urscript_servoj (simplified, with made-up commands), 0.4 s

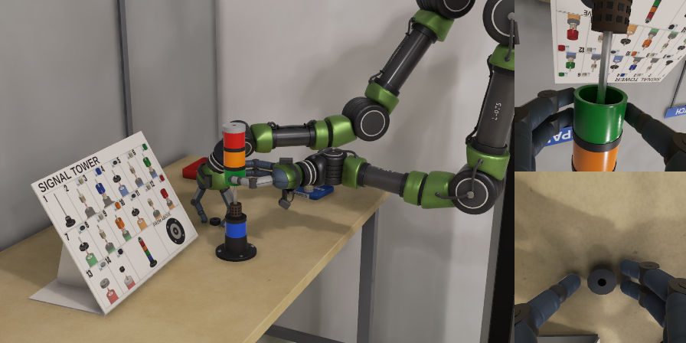R joints -11 28 64 -25 -59 -139, 689 -139 17, 0 0 -100, -92 39 0, 40, tips 0 -29 145, 12 28 147, -12 28 146. L joints -34 2 94 -88 -66 -6, 639 41 199, 99 -14 0, 14 99 0, 42, tips 0 29 144, 12 -31 146, -12 -31 146. Torso joints 599. Base. Camera 714 1618 744, -7 -94 -32, -100 8 -1
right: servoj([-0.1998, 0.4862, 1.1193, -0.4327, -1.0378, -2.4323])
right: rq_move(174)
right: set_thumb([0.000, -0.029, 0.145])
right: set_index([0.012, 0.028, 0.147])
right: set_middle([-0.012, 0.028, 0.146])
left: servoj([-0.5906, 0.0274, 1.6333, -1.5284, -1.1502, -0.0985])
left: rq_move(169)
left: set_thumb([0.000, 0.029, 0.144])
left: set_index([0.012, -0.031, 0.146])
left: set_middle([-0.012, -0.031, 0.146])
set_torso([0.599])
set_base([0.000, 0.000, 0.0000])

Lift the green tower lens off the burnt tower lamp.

right: servoj([-0.1998, 0.4481, 1.2985, -0.3855, -1.1440, -2.4463])
right: rq_move(173)
left: servoj([-0.5872, 0.0289, 1.8157, -1.4555, -1.1693, -0.2910])
left: rq_move(199)
left: set_thumb([0.000, 0.005, 0.135])
left: set_index([0.012, -0.008, 0.140])
left: set_middle([-0.012, -0.008, 0.140])
set_base([0.000, 0.000, 0.0001])
